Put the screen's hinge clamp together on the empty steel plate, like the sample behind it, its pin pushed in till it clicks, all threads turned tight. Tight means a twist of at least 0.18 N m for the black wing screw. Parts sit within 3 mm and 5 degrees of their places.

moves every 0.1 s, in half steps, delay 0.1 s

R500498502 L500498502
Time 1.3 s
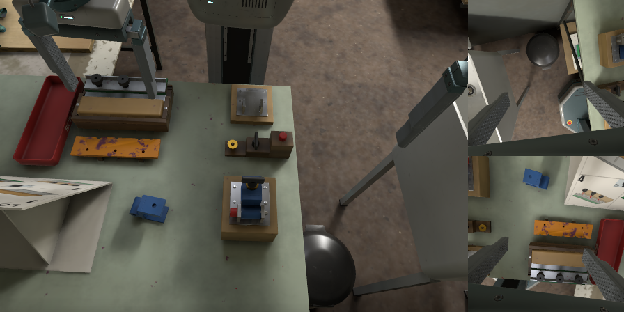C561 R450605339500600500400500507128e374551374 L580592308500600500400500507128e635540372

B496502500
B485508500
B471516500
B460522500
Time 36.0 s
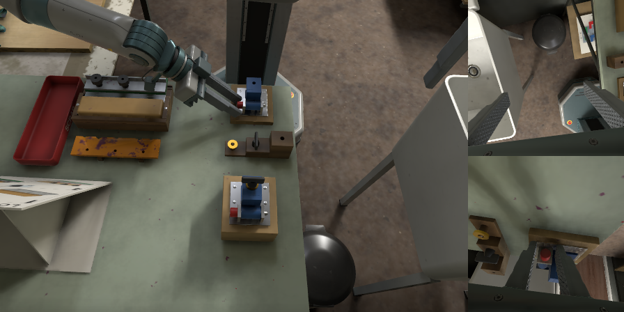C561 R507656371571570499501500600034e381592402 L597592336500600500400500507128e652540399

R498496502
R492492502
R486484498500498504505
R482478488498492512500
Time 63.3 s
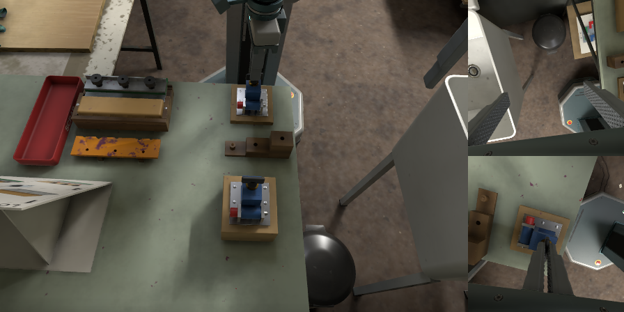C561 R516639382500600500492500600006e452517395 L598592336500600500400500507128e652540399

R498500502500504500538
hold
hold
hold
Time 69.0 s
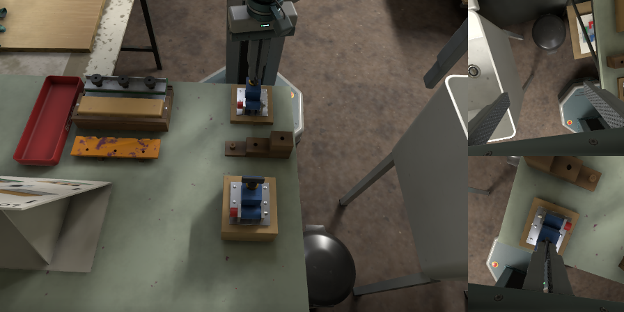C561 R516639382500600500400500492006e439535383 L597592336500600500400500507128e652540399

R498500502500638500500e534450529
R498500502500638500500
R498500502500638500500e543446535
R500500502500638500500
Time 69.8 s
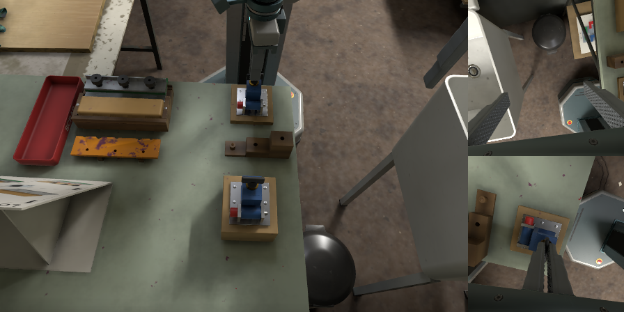C561 R516639382500600501494499600006e452516395 L598592336500600500400500507128e652540399

R498500500498508500540
R498498500500502500510
hold
hold
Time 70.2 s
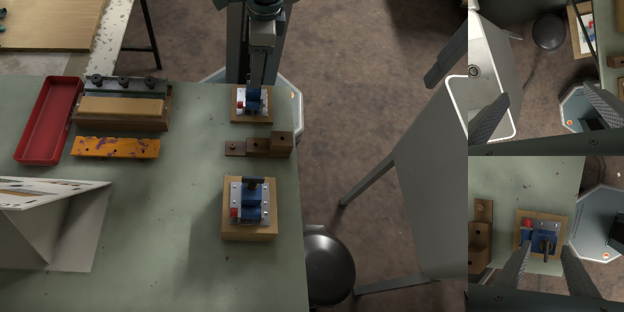C561 R516640382500600500502500600052e456513398 L598592336500600500400500507128e652540399

hold
R498498504500450500500e482518482
R498498504500402500500
R498500502500370500500
R498500500500362500500e447562453
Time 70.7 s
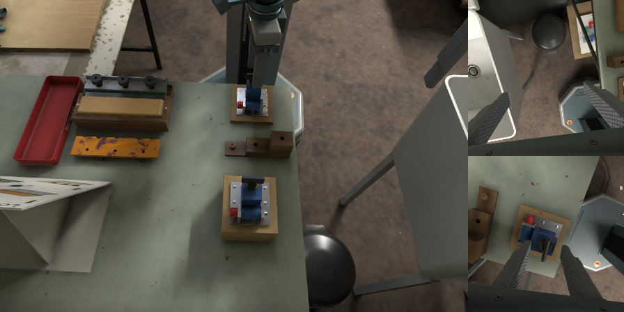C561 R516639382500600500475500597052e453516395 L598592336500600500400500507128e652540399

R498500500500360500500
R498498502498360500500e459560463
R500498504498360500500
R498498502500360500500e469556467
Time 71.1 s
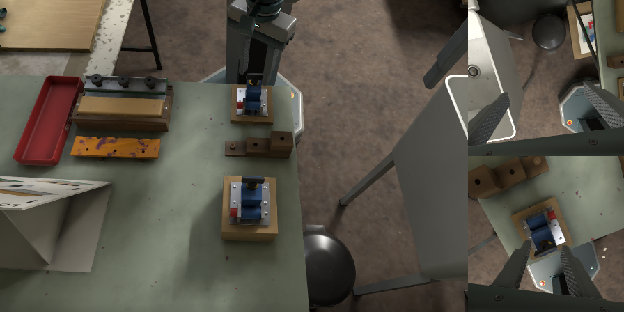C561 R515640382500600500410500544052e444526388 L597592336500600500400500507128e652540399

R498498502500360500500
R498500502500360500500
R498500502500360500500e480550476
R498500502500360500500
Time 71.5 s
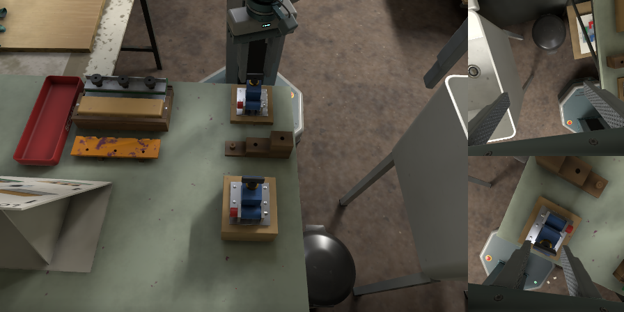C561 R516639382500600500409500458052e438536382 L597592336500600500400500507128e652540399

R500498502498360500500
R498498502498360500500e486548480
R498498502498360500500
R498498502500360500500
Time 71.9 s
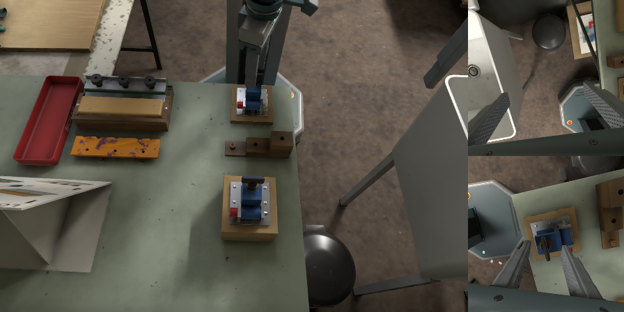C561 R516639382500600500474500403052e435545379 L598592336500600500400500507128e652540399

R500500502500360500500e492542484
R498500502500360500500
R498498502498360500500
R498498502498360500500e494538488
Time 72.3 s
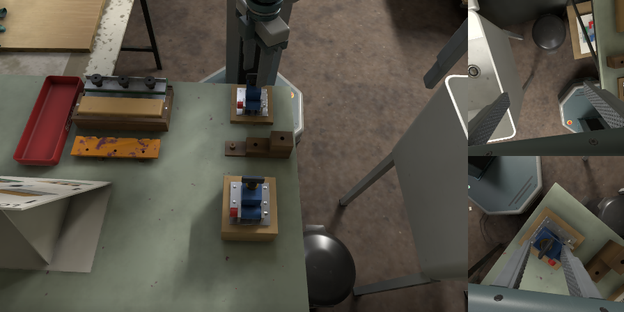C561 R516639382500600501558500418052e433552376 L597592336500600500400500507128e652540399

R498498502498360500500
R498500502500360500500
R498498502500360500500e496538490
R498500502500360500500
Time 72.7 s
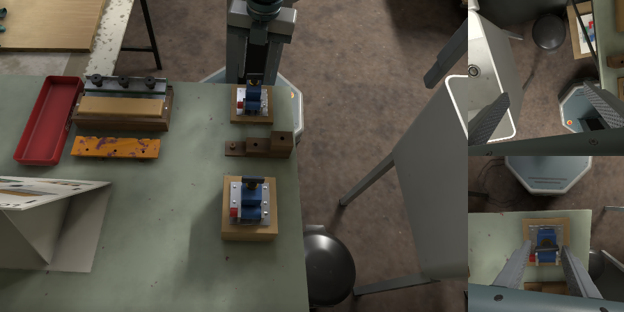C561 R516639382500600500600500492052e432559374 L598592336500600500400500507128e652540399

R500498502498362500500e498530492
R498500504498368500460
R500498502500396500460
R498498502500434500463
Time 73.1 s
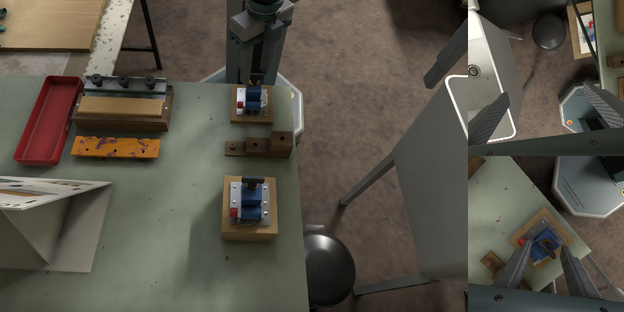C561 R516639382500600500571500571037e432565372 L598592336500600500400500507128e652540399

R498498500500476500500
R498498502500512500500
R498498502500558500500e500486504
R498500502500598500500
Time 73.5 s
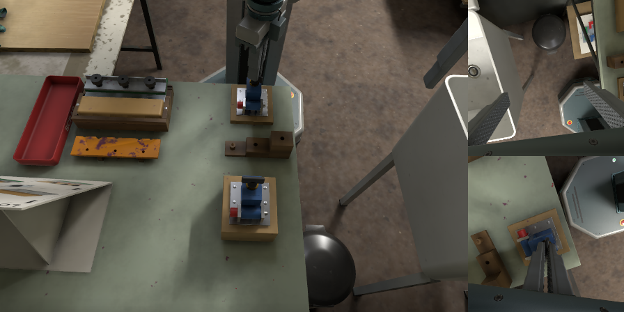C561 R516639382500600500551500586006e432567372 L598592336500600500400500507128e652540399

R498500502500622500500e502470508
R498500502500630500500
R498500502500632500500
R498500502498634500500e504470508
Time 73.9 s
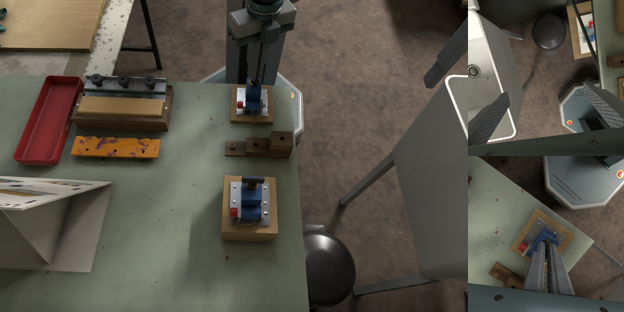C561 R516639382500600500594500535006e432562373 L598592336500600500400500507128e652540399

R498500500500634500500
R498500500500634500500e508464510
R498500500500634500500
R498500502500634500500
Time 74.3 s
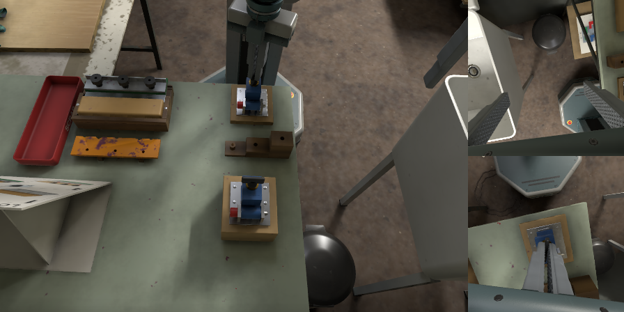C561 R516639382500600500589500454006e432556375 L598592336500600500400500507128e652540399

R498500502500634500500e510466512
R498500502500634500500
R498500502500634500500
R496500502500632500500e514462514
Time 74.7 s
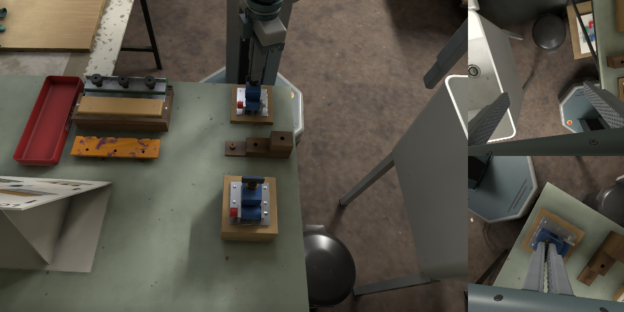C561 R516639382501600500525500403006e434549377 L598592336500600500400500507128e652540399

R496500502500632500500
R498500502500634502500
R498500502500634502500e520458516
R498500502500634500500
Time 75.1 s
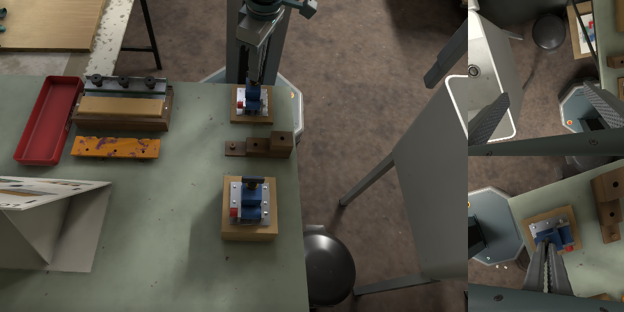C561 R516639382501600500445500416006e436542380 L598592336500600500400500507128e652540399

R498500502500634500500e520454522
R498500504500628500500
R498500502500592500500
hold
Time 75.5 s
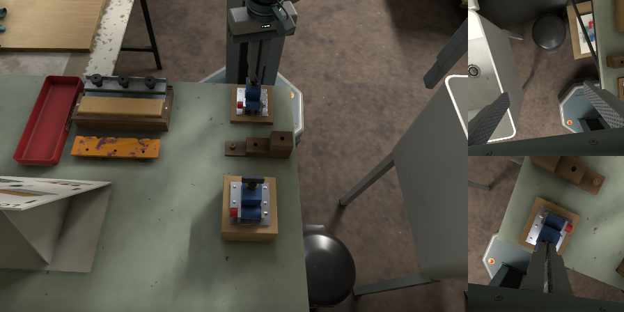C561 R516640382500600500401500484006e440534384 L597592336500600500400500507128e652540399

hold
hold
hold
R498500504500520500500
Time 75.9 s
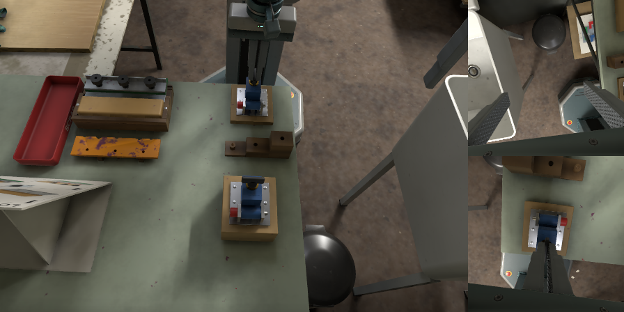C561 R516640382500600500400500504006e440532385 L598592336500600500400500507128e652540399

R498500504500538500500
R498500504500552500500e514480510
R498500502500554500500
R498500502500556500500
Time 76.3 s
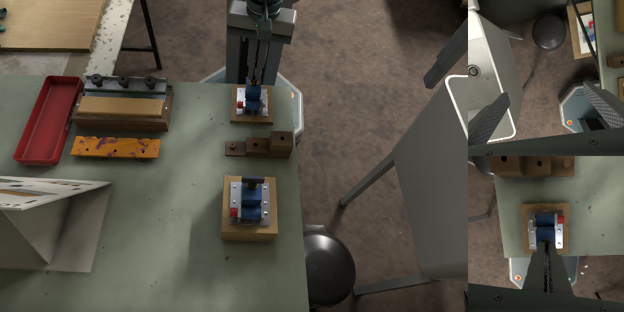C561 R515640382500600500403500523006e442530386 L597592336500600500400500507128e652540399

R498500502500554500500
R498500502500538500500
hold
hold
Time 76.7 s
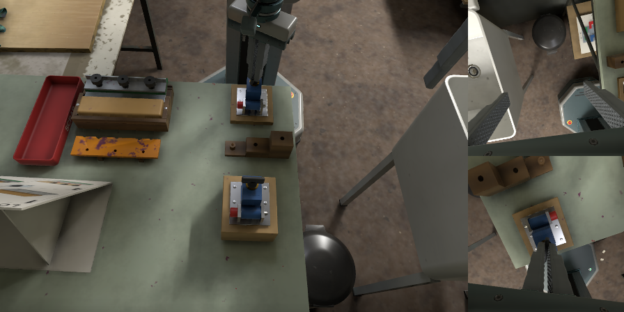C561 R516640382500600500414500551006e444527388 L598592336500600500400500507128e652540399

hold
R496500504500494500500
R496500504500486500500
R496500504500486502500
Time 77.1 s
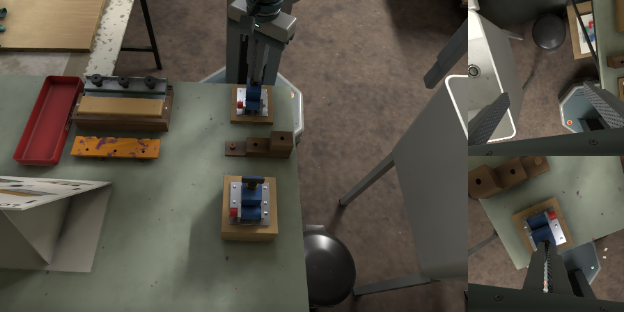C561 R516640382501600500415501553006e444526388 L598592336500600500400500507128e652540399

R496500502500490502534
hold
hold
hold
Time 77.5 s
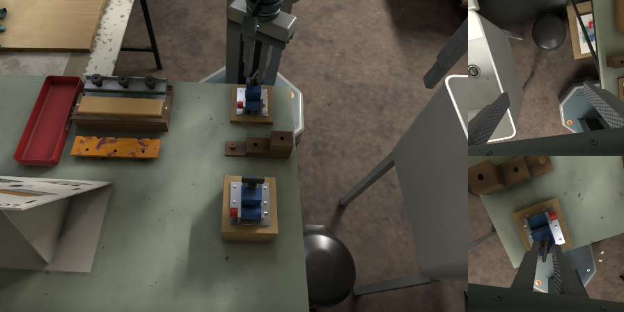C561 R515640382500600500412500548038e443527387 L597592336500600500400500507128e652540399

hold
R500490502
R498480502
R498460498
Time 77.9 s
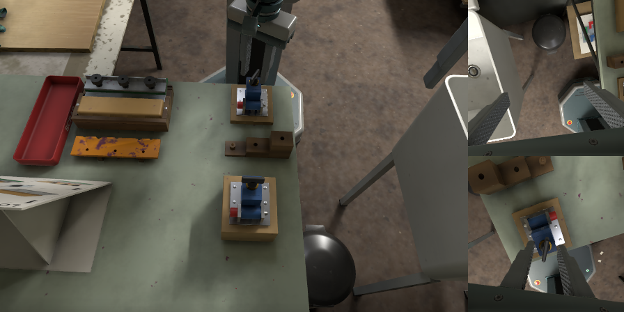C561 R515639382500600500412500547040e443527387 L598592336500600500400500507128e652540399

R498440494e484478522
R498420486
R498406478
R498406474
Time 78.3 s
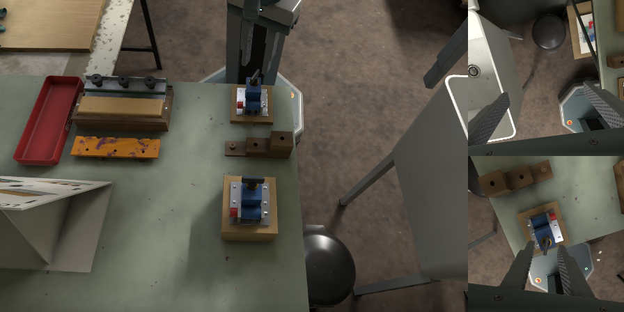C561 R515628380500600500412500547040e440523391 L598592336500600500400500507128e652540399

R498416474
R498438480
R498458486
R498478492
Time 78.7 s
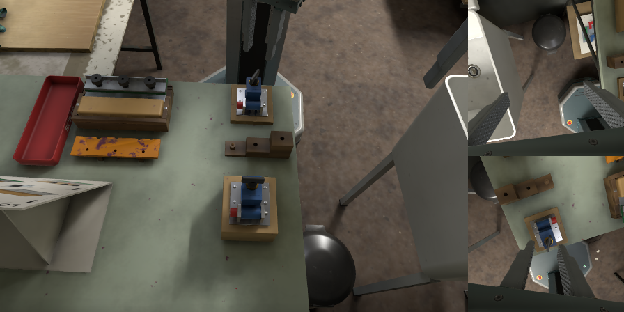C561 R515614375500600500412500547040e437520395 L598592336500600500400500507128e652540399

R498490498
hold
hold
hold
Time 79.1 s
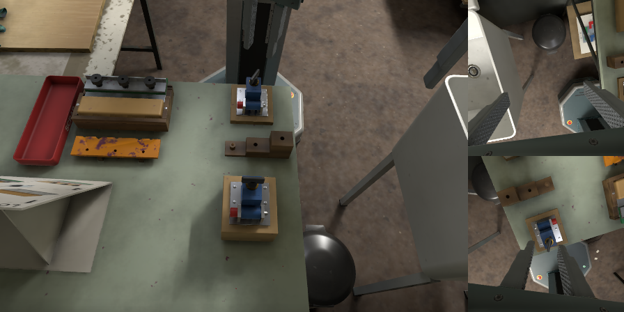C561 R515612374500600500412500547040e437520395 L598592336500600500400500507128e652540399

hold
hold
hold
hold
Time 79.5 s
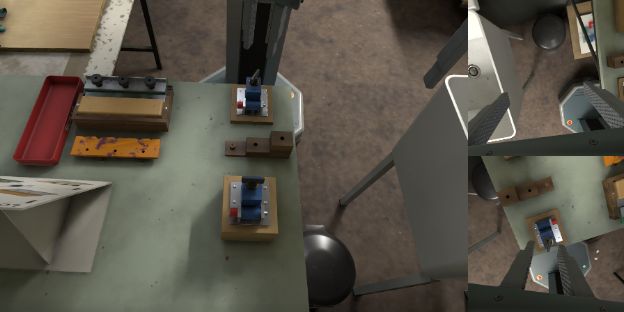C561 R515612374500600500412500547040e437520395 L598592336500600500400500507128e652540399

hold
hold
hold
hold
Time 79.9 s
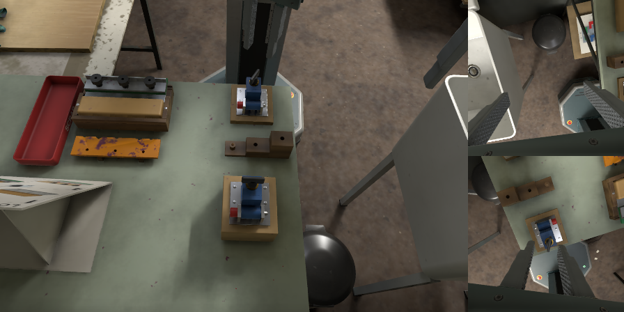C561 R515612374500600500412500547040e437520395 L598592336500600500400500507128e652540399

done
